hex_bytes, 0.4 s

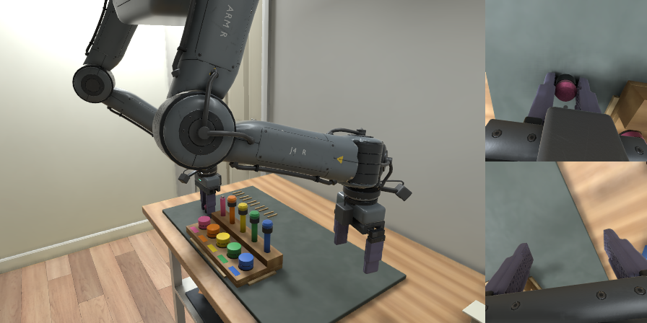R 233 402 581, 2 100 1, 29 0 -96, 94. L -120 499 977, 0 100 0, 53 0 -85, 30. Base. Camera 527, 0 32 95, 100 1 0

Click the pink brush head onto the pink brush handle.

80080080080080080000B80580B79D800800800FFF800800800
